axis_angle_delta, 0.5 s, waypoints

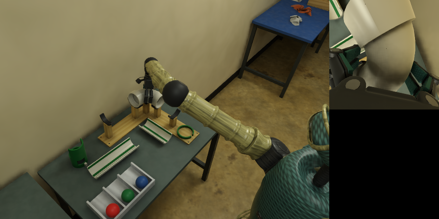R 539 -878 154, 13 13 -98, -9 -99 -14, 112. Base. Camera 733 379 1262, -17 -70 -69, -98 20 5

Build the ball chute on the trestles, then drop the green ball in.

position: 0.1 0.4 0.3; rotation: -0.52 -0.68 0.52 0.1
base: 0.0 0.0 0.0
